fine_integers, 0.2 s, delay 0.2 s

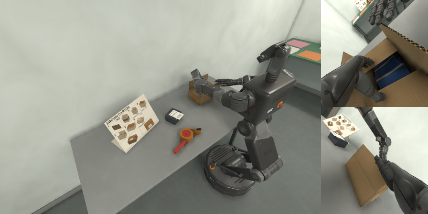R 417 -141 940, 42 34 -84, 56 63 53, 28, tips 55 104 74, 27 140 101, 4 153 102, -17 145 97, -39 121 87. L 583 -32 911, 4 1 -100, -1 100 1, 96, tips 16 9 122, 21 -106 124, 4 -107 125, -13 -106 121, -29 -105 102. Base. Camera -394 950 1876, 67 -32 -67, -50 -86 -8
41681,-14072,94031,10177,25860,7085,2776,5537,10410,7431,2663,14047,10076,444,15324,10209,-1722,14466,9743,-3939,12138,8737,58311,-3176,91091,-175,31032,100,9600,1564,878,12239,2102,-10608,12404,414,-10714,12464,-1302,-10621,12117,-2851,-10464,10208,0,0,0

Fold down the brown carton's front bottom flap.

41968,-14081,92991,10180,25863,7087,2820,5520,10386,7430,2627,14327,9708,398,15327,10203,-1717,14468,9739,-3975,12315,8493,58302,-3203,90982,-179,31044,64,9600,1647,773,12329,2097,-10616,12438,414,-10621,12547,-1297,-10627,12112,-2834,-10405,10281,2,-3,-2
